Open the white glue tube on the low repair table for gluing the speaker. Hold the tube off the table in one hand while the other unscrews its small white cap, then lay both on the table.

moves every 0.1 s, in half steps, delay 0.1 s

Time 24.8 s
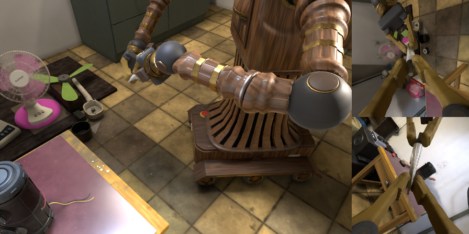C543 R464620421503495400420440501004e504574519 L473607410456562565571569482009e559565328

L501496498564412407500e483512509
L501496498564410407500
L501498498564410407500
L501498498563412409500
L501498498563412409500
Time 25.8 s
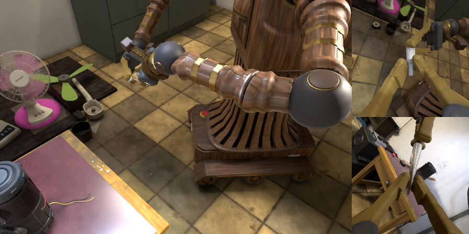C543 R464620421503495400420439501004e504574519 L472607409456562565513433573009e559564328

L504500498563410409500
L505500499563412409500
L505500499563412409500e487512506
L505498499563412409500
L507498500564412407500
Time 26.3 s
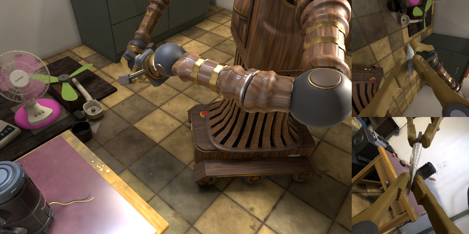C543 R464620421503495400420440501004e504574519 L472608409456562565429432517009e559564328

L507496500563412409500
L508496498562414411500
L508494498552426424500
L509494496542442441500
L505494499526464464500
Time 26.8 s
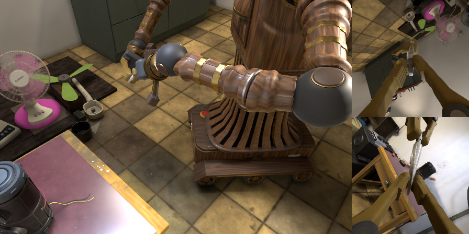C543 R464620421502495400420440501004e504574519 L473607408456562565415493448009e560562327

hold
hold
hold
hold
L505496496
L508490491
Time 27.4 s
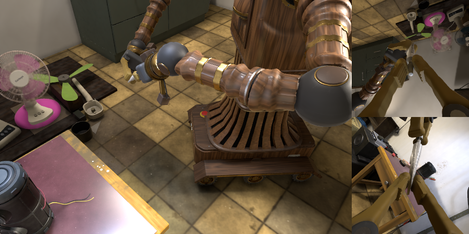C543 R464620421502495400420440501004e504574519 L474607408456562565421507439009e560562327

L516482481
L518476473497502501500
L508478463490506508500
L493484457478512517500
L467502450462520533500
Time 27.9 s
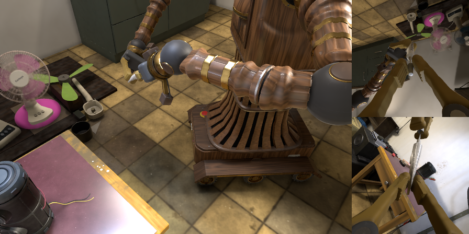C543 R464620421503495400420440501004e504574519 L476604404456563564420505440009e564559326

L444520446447528543500e459522515
L424536444433536551500e443532522
L412546441425540553500
L406550443418544554500
L403554441415546550500
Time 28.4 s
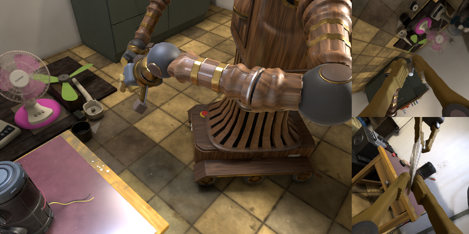C543 R464620421502495400420440501004e504574519 L461610391446570547416455470009e557562328

L404556442411548545500
L403560441409548540500
L404560442406550533500
L405564440405550528500
L405564440403550522500e410532570
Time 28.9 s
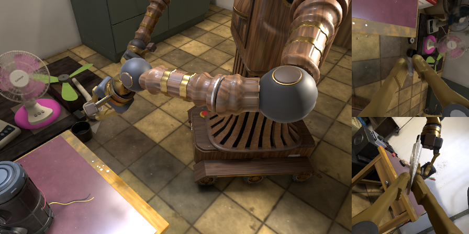C543 R464620421502495400420440501004e504574519 L442621380437574523432433530009e546566334

L407566441404550518500
L408568444405548512500
L414568445408546506500
L428566453419540504500
L445560463433532500500
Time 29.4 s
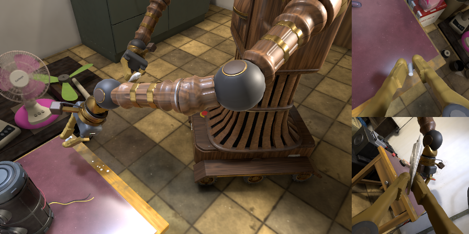C543 R464620421502495400420440501004e504574519 L420638366432573494464474590009e527571351

L467550478454522499500
L484540488472512500500
L498528496
L504518500
L510510503
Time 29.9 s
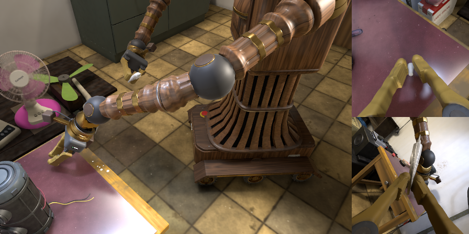C543 R464620421503495400420440501004e504574519 L412648361431570483476500597009e521576361

hold
hold
hold
L510498503500500500510
L510498503500500500509
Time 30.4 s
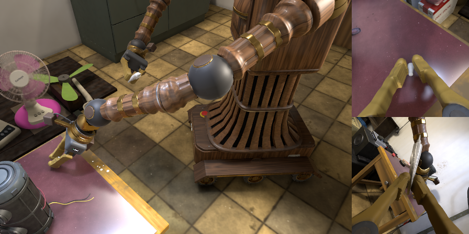C543 R464620421503495400420440501004e504574519 L412649361430570483476500597009e521576362

hold
hold
L511496502
L512490503
L518476506500502496500
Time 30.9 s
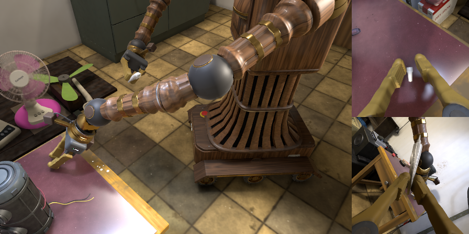C543 R464620421503495400420440501004e504574519 L413649361430570483476500597018e521576361

L523458516502504492500
L534442529505510484504
L549430547507518472500
L565422566513526459508e499452481
L579416583516534449500
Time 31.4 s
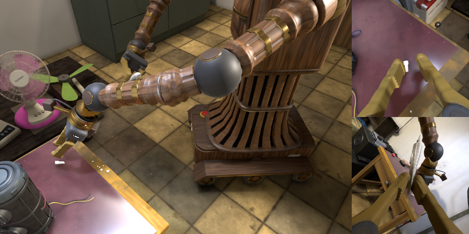C543 R464620421503495400420440501004e504574519 L419637368440579491484499599026e523566353

L588414596519542444504
L594414601523546441500
L597414603526550443504
L601414601530550446500
L602414599530552448504
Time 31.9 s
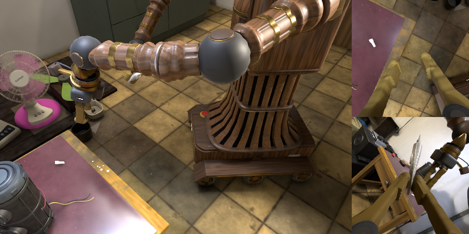C543 R464620421503495400420440501004e504574519 L438620388477596518513484598034e523556351

L603414597532554449500
L600418594532552454503
L592424584531548458500
L578438569528540468500
L558456551521530475500
